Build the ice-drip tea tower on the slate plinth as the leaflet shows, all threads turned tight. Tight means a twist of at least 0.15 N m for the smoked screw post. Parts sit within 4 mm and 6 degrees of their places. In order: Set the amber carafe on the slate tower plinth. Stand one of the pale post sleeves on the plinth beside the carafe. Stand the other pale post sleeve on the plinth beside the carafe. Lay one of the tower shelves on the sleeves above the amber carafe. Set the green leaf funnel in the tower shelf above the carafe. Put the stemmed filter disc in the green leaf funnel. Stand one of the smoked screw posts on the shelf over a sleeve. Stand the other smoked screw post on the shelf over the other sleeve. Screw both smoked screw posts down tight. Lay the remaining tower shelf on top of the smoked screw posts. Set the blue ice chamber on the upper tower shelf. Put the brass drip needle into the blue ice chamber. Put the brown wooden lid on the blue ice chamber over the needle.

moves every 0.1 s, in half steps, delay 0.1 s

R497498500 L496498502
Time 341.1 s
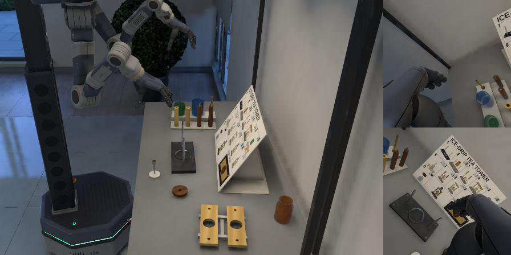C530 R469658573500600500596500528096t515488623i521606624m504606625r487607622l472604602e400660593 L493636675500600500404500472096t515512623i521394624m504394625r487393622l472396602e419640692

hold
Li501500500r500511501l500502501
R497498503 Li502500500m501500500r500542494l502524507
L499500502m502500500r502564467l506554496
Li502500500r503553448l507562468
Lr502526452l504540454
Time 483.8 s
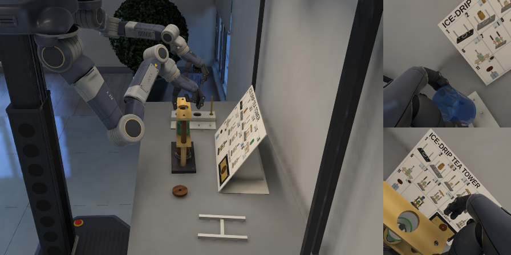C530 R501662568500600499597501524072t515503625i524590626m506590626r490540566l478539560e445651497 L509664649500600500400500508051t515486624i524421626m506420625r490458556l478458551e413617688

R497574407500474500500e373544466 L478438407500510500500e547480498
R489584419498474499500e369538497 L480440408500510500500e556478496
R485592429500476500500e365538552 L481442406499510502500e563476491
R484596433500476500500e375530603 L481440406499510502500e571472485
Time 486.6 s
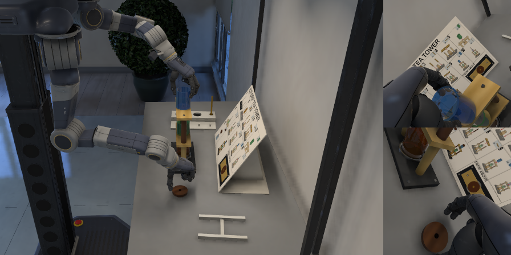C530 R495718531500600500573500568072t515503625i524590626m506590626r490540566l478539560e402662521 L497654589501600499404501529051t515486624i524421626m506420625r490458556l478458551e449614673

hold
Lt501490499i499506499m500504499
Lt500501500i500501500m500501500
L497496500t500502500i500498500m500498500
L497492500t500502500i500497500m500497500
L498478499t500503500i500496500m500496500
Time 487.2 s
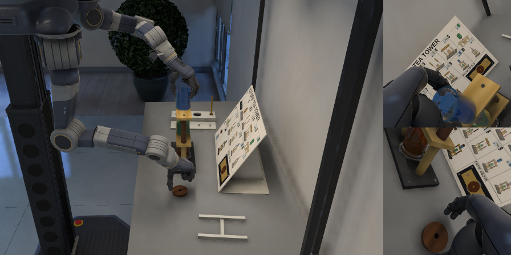C530 R495718531500600500573500568072t515503625i524590626m506590626r490540566l478539560e402662521 L497654589501600499404501529055t515489624i524419626m506419625r490458556l478458551e449613673

L499464502t500507500i500493500m500493500r500501502l500501501e510476504
L507464519500498500500t500508500i500492500m500492500r500503503l500500503
L516476543500496500500m500494500r500502506l500501504
L525504569500494500500t500502500r500501504
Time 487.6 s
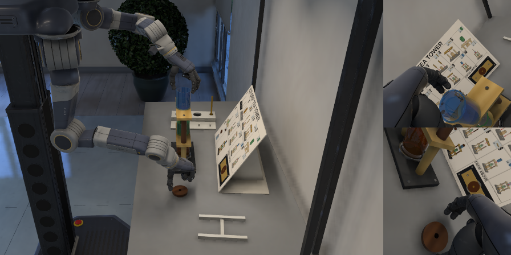C530 R495718531500600500573500568072t515503625i524590626m506590626r490540566l478539560e402662521 L498647592501600499404501528069t515496624i524411626m506411625r490460558l478459553e448609676

L533530590500490500500r500500503l501502505e436510540
L538546600500488500500r500500502e432516536
L539552601500488500500r500500502e437518527
L538554600500488500500r500500502l500500502e445514521
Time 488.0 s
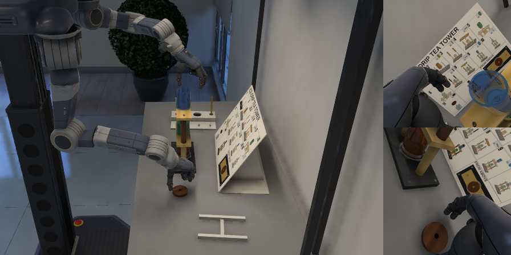C530 R495718531500600500573500568072t515503625i524590626m506590626r490540566l478539560e402662521 L506655612501600499402501521072t514497624i524410626m506410625r490460563l479461558e434613683

L538552600500488500500r500500502e456512514
L539550601500488500500r500500502e465512509
L538550602500488500500r500500502e475510505
L538552602501486498500e483510501
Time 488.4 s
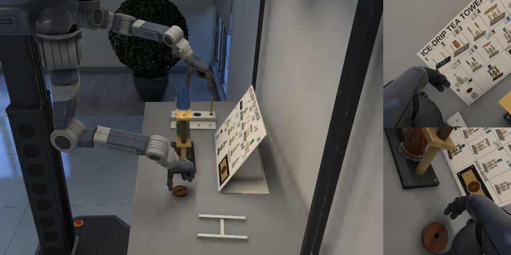C530 R495718531500600500573500568072t515503625i524590626m506590626r490540566l478539560e402662521 L515667634500600499401500512072t514497624i524410626m506410625r490460565l478461559e425615686

L538552600501486498500
L538552600503488500500
L539550598503488500500
L536548590500490500500e518508489
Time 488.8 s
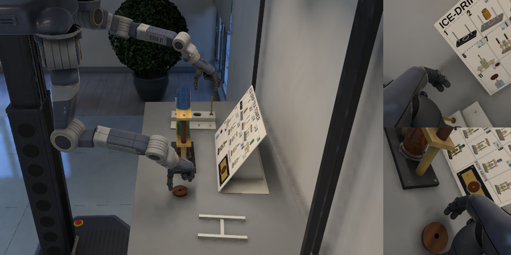C530 R495718531500600500573500568072t515503625i524590626m506590626r490540566l478539560e402662521 L524679657500600500400500502072t514497624i524410626m506410625r490460566l478461559e425618685

L531544580500490500500e521506489
L524538561501492498500e522510487
L515534540501494498500e519512487
L507520519
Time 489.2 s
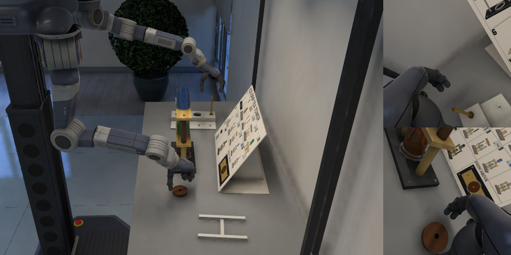C530 R495718531500600500573500568072t515503625i524590626m506590626r490540566l478539560e402662521 L531689674499600499400499496072t514497624i524410626m506410625r490460566l478461559e429619682

hold
hold
hold
hold
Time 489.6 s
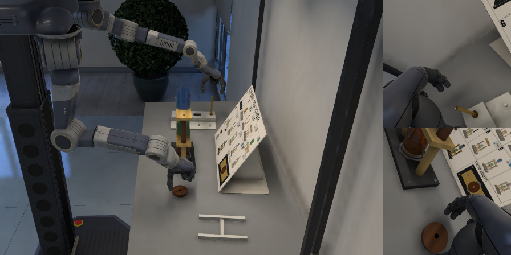C530 R495718531500600500573500568072t515503625i524590626m506590626r490540566l478539560e402662521 L531690675500600500400500495072t514497624i524410626m506410625r490460566l478461559e430620682

Lt501502500i499498500m500506499
Lt500507500i496492500m499522491
Lt501512499i494488499m499542469
Lt500513499i493490499m500539455
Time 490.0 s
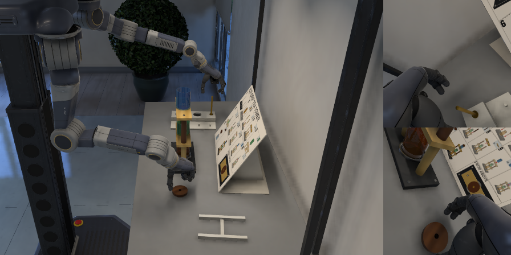C530 R495718531500600500573500568072t515503625i524590626m506590626r490540566l478539560e402662521 L531690675500600500400500495069t515505624i519400625m505443607r490460566l478461559e430620682

Li495492498
Lt500505499m501507481
Lm500502493
Lm500500495
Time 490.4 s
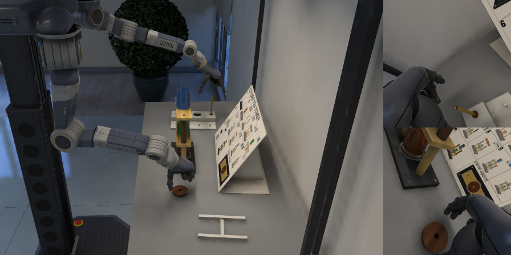C530 R495718531500600500573500568072t515503625i524590626m506590626r490540566l478539560e402662521 L531690675500600500400500495072t515512623i515394624m506457578r490460566l478461559e430620682

Lm500500496
hold
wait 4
L498504499t500491502i500510502
L500508500t500484502i500518502
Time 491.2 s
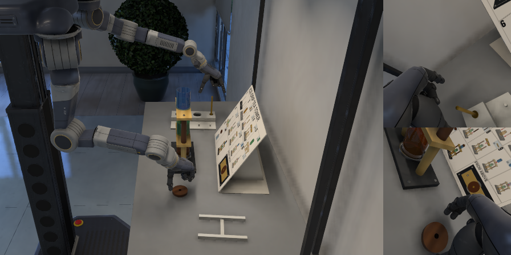C530 R495718531500600500573500568072t515503625i524590626m506590626r490540566l478539560e402662521 L531691675500600500400500495072t515512623i515394624m506457574r490460566l478461559e430620682

L498510499t500485501i500517501
L498510499t500489500i500512500
L498512499t500491499i500512500
L498512499t500488500i500513500
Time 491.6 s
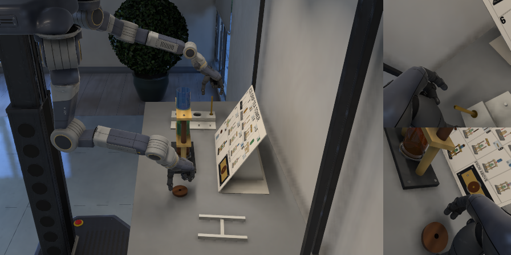C530 R495718531500600500573500568072t515503625i524590626m506590626r490540566l478539560e402662521 L532693676500600500400500495045t515495625i515414625m506457574r490460566l478461559e430621681

L498510496t500488500i500512500
L498510496t500489500i500510500
L498510499t500491500i500505500
L498510499t500499500i500501500
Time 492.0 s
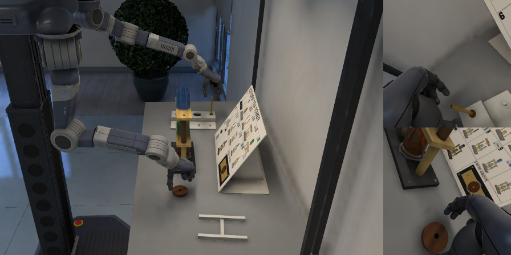C530 R495718531500600500573500568072t515503625i524590626m506590626r490540566l478539560e402662521 L532696675500600500400500495025t515482625i516428625m506457574r490460566l478461559e431623680

L498510499t500494499i500509498m500500499r500500499l501500499
L498510499t500498500i499502500m500499500r499500500l501500500
L498506499t500493499i500506499m500500499
Lt501483496i502514496m500500498r500499498l500500498
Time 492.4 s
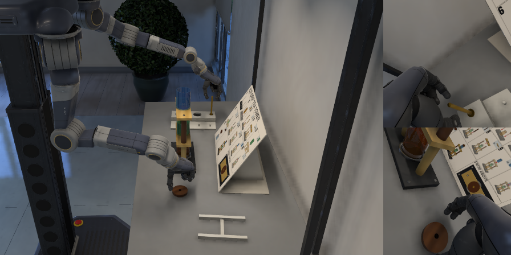C530 R495718531500600500573500568072t515503625i524590626m506590626r490540566l478539560e402662521 L532699675500600500400499495018t515477624i515433625m506456574r490460566l479461559e431624679

Lt500497500i500502500m500500501r500499500l500501500
Lt500503501i499495501r500500501
Lt499504502i498495503
Lt500499501i500501501l500500501
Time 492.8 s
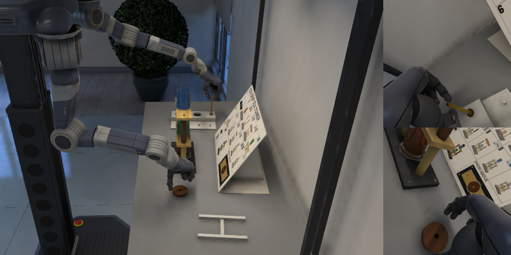C530 R495718531500600500573500568072t515503625i524590626m506590626r490540566l478539560e402662521 L532699675500600500400500495012t515472624i515435625m506456574r490460566l479461559e431624679

Lt500495500i500504500
Lt500494500i501506500
Lt500495500i500505500
Lt500496500i501505500
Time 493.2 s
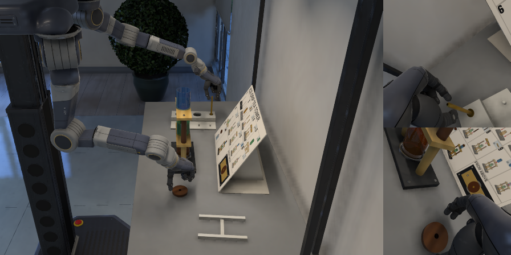C530 R495718531500600500573500568072t515503625i524590626m506590626r490540566l478539560e402662521 L532699675500600500400500495005t515468624i516439626m506456574r490460566l478461560e431624679

Lt500496500i501506500
Lt500496500i501505500
Lt500496500i500505500
Lt500498499i500503499
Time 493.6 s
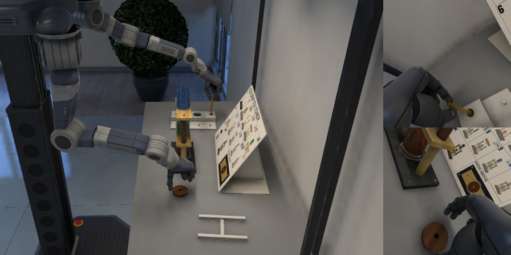C530 R495718531500600500573500568072t515503625i524590626m506590626r490540566l478539560e402662521 L532699675500600500400500495000t515464625i516444626m506456574r490460566l478461560e431624679

Lt501494497i501507497m500500498r500500498l501499498
Lt501490496i502510495m500500497r500500497
L497494497i502509496l501499497
L497478497m500500497r500500497l501500497
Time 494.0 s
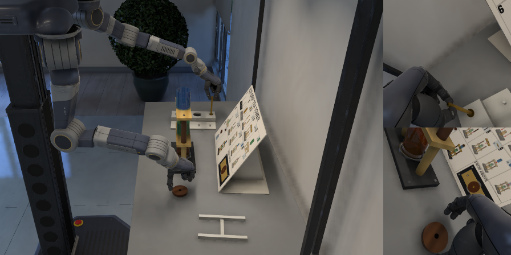C530 R495718531500600500573500568072t515503625i524590626m506590626r490540566l478539560e402662521 L532699675500600500400500495000t515464624i517446625m506456572r490460564l479460558e431624679

L497460497t501490497m500500497r500500497
L493442486500502500500m500500497l500500498e491472519
L487430470500504500500m500500497r500500497l500500498e487466524
L478424449500506500500e480468523
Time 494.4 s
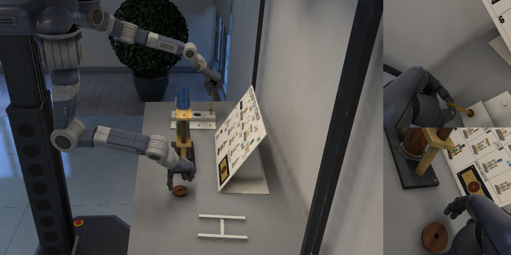C530 R495718531500600500573500568072t515503625i524590626m506590626r490540566l478539560e402662521 L531689673500600500400500496000t515463624i517445625m506456569r490460561l479460555e428619683

L471420430500508500500m500500497r500499497l500499498e483472520
L468420419500510500500e488472516
L466420414499510502500m500500497r500499498l500499498e494470513
L464420413499510502500e502470510
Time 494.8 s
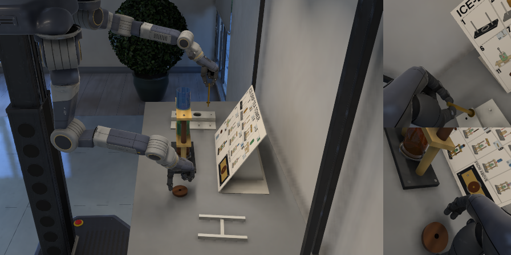C530 R495718531500600500573500568072t515503625i524590626m506590626r490540566l478539560e402662521 L525672658500600500400500502000t515463624i517445625m506456566r490459558l478459553e425612687

L466420414500510500500m500499497r500499498l500499498e509468508
L466422414500510500500
L466420414499510502500
L464420413499510502500r500498499
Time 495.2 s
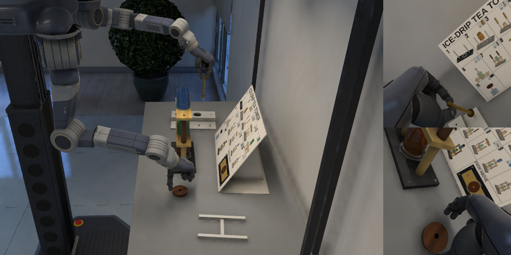C530 R495718531500600500573500568072t515503625i524590626m506590626r490540566l478539560e402662521 L517655640501600500400501509000t515463624i517445625m506455563r490458556l478458551e427606688

L464420413500510503500e539458495
L466422414500510503500e543452493
L466422414500510500500e547454485
L466422414500510500500e552452479
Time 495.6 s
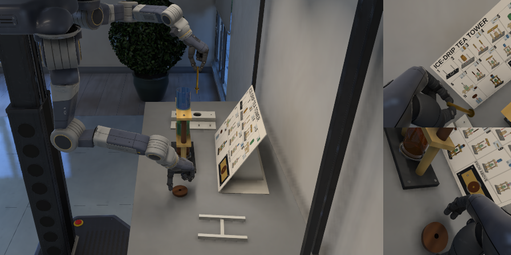C530 R495718531500600500573500568072t515503625i524590626m506590626r490540566l478539560e402662521 L509636619500600500402500518000t515463624i517445625m506455563r490457556l478458551e436596686

L466422414499510502500e556446472
Re501502498 L466424414499510502500
L465428416500510500500
L465442422500510500500
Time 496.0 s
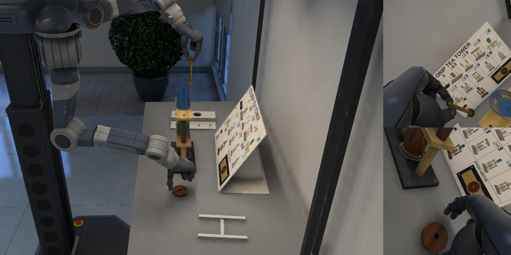C530 R495718531500600500573500568072t515503625i524590626m506590626r490540566l478539560e402662521 L503621603500600500403500524000t515463624i517445625m506455563r490457556l478458551e449585679

L471460430500508500500t503490497e545460457
L478494449
L487518470499502502500
L494518489499502502500
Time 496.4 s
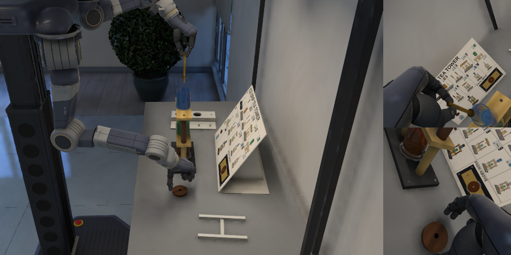C530 R495718531500600500573500568072t515503625i524590626m506590626r490540566l478539560e402662521 L497616589500600500404500528000t516463624i517445625m506455563r490457556l478458551e456581673

hold
L497500500
hold
hold
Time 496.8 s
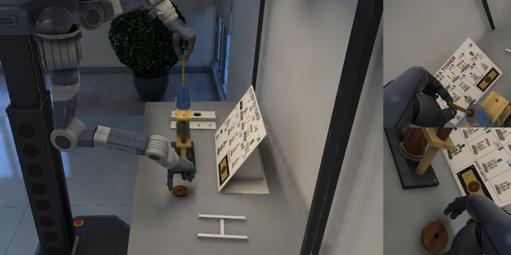C530 R495718531500600500573500568072t515503625i524590626m506590626r490540566l478539560e402662522 L497617589499600500404499529000t516463624i517445625m506455563r490457556l478458551e456581672

hold
hold
L497500500
hold
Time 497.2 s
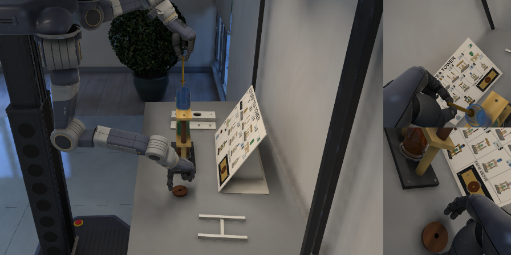C530 R495718531500600500573500568072t515503625i524590626m506590626r490540566l478539560e402662522 L497617589499600500404499529000t516463624i517445625m506455563r490457556l478458551e456581672

hold
hold
R497518497 L497502503500500497500
R497534497 L500508506498500496500
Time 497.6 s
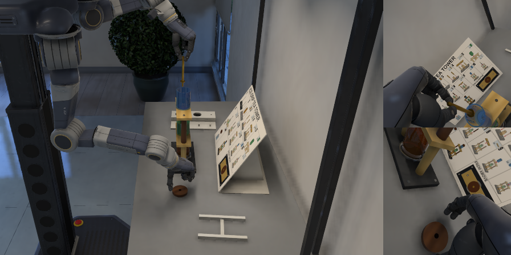C530 R495718531500600500573500568072t515503625i524590626m506590626r490540566l478539560e402662521 L497618589500600500404500529000t516463624i517445625m506455563r490457556l478458551e455582673

R498538499 L499516504
R498532499 L499524502
R497518500 L498534499
R497506500 L496542499
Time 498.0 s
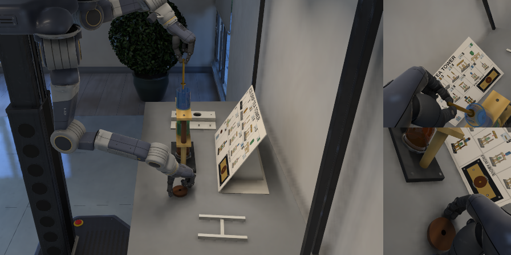C530 R495726530499600500574501568072t515503625i524590626m506590626r490540566l478539560e403662519 L497622590501600499404501529000t516463624i517445625m506455563r490457556l478458551e455586674

R497500500 L497550500e493524508
L497554500e496524502
L497548500e497526500
L498538499e496522505
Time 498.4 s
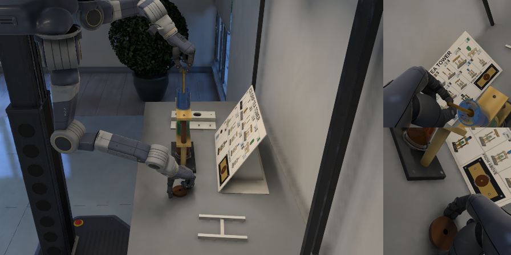C530 R495726530500600500573500568072t515503625i524590626m506590626r490540566l478539560e403662519 L497635590501600499404501529000t516463624i517445625m506455563r490457556l478458551e454591675

L497528497
L496520499
L497518500
L498520499
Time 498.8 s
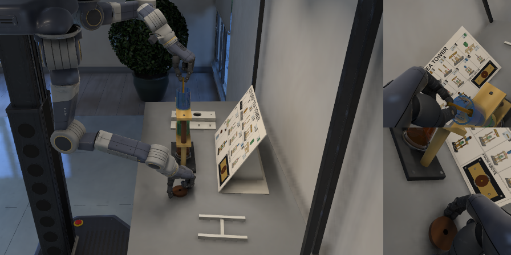C530 R495726530500600500573500568072t515503625i524590626m506590626r490540566l478539560e403662519 L497640590501600499404501529000t516463624i517445625m506455563r490457556l478458551e453594675

L498520499
L498516499
L497510500
hold
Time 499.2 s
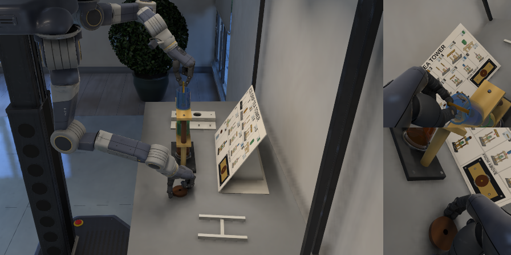C530 R495726531500600500573500568072t515503625i524590626m506590626r490540566l478539560e403662519 L497644589501600499404501529000t516463624i517445625m506455563r490457556l478458551e453597675

hold
Rt500503500i500497500m500496500 Lt501493498i500507498
Rt500511500i500489500m500488500 Lt500498499i500502499
Rt500511500i500489500 Lt500501500i500499500
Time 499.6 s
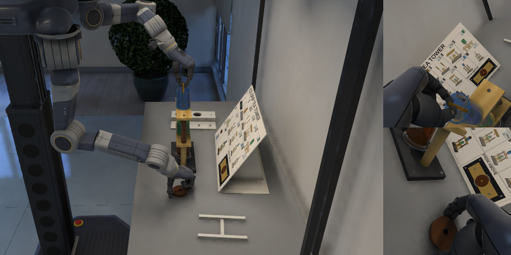C530 R495726530500600500573500568069t515505625i524589626m506589626r490540566l478539560e403662519 L497644590501600499404501529000t516463624i516445625m506455563r490457556l478458551e453597675

Rt500501500i500499500m500500499 Lt500502500i500498500
Rt500507500i500498500m500497499l501501499 Lt500503500i500497500
Rt501519497i499492499m500491498r500500497l501501498 Lt500504500i500496500
Rt502532494i499484498m500483497l501500497 Lt500510500i499489500m500501505r500502504l500501504
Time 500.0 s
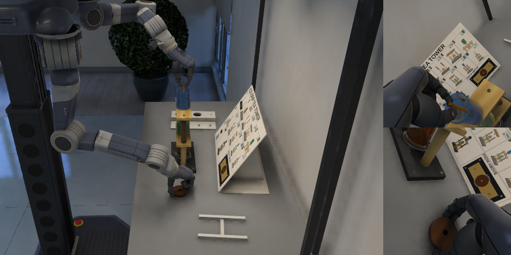C530 R495726530500600500573500568054t515513625i524582626m506582625r490540566l479539559e403662519 L497644590501600499404501529002t516466624i517442625m506455563r490457556l478458551e453597675

Rt502530493i499485498r500500497l501500497 Lm500501504l500501503
Rt502531493i499483498m500482496r500500497 Li499492500m500501508r500502507l501502506
Rt502529493m500483496r500500497l501500498 Lm500500504r500500504l500500503
R498496499t501526494i498486498m500485497l500500498 Lt499501500m500499504r500500504l500500503
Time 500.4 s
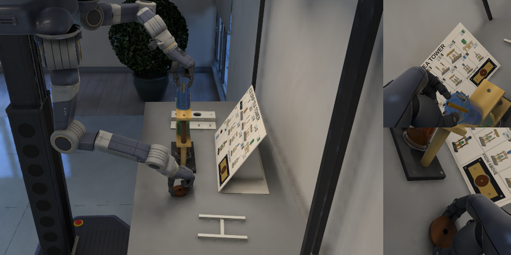C530 R495726530500600500573500568050t515515625i524580626m506580625r490540562l479539556e403662519 L497644590501600499404501529016t516475624i516432625m506456569r490459561l478460555e453597675

R498480499t501523495i498489498m500488497r500500497l500500498 L498498499m500500502l500500502
R497460500t501519497i498491499m500489498l500500498 L498496499i499500500m500500502r500500502
R497438503t501517497i499492499m500491498r500501497l500501498 Lm500500502r500500502
R498420506t500515498i499493499l500501498 L497494500m500500502l501500501
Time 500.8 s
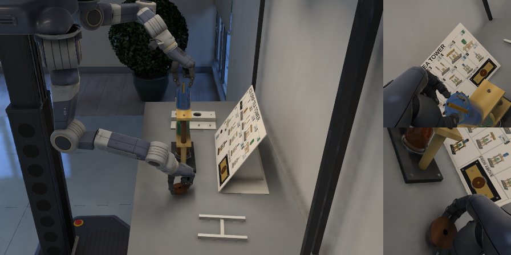C530 R495720531500600500573500568051t515514624i524580625m506580625r490539559l479539553e402662522 L497644589501600499404501529017t515476624i515431625m506456572r490459564l478460558e453597675

R498404509t500514498m500492498 L497482500m500500502r500501501
R497392513r500501499l500501499 L497468503r500501501
R496386520t501517497m500491498 L499462520l500501501e484476518
R496386529500500500500t501519497i499492499r500502499l500501499 L499462541e467478529
